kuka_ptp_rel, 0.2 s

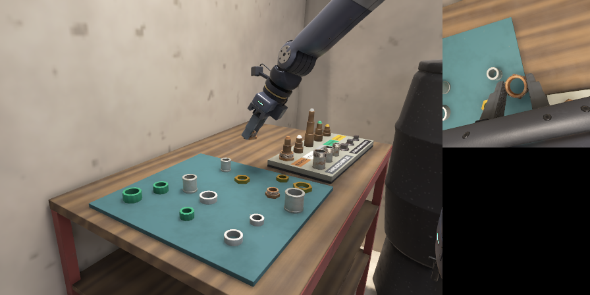R joints 11 43 89 22 20 147, 620 -83 932, 50 3 -86, 5 -100 -1, 33. Torso joints 530. Base. Camera 204 628 1168, 55 -77 -32, -81 -59 0

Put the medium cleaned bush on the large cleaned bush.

PTP_REL {A1 4.84, A2 -3.56, A3 3.99, A4 3.84, A5 0.42, A6 -5.94}
GRIP(0.7)
